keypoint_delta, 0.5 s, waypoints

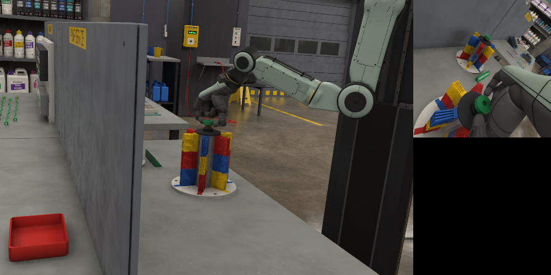R 30 292 1430, 0 100 0, -70 0 71, 28, tips 22 23 129, 22 89 131, 8 52 89, -13 48 80. Base. Camera 510, 2 23 97, 100 -7 0

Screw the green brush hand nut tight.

R498500502518500523482500477t499500500i500500500m500500501r500500500 B500500499
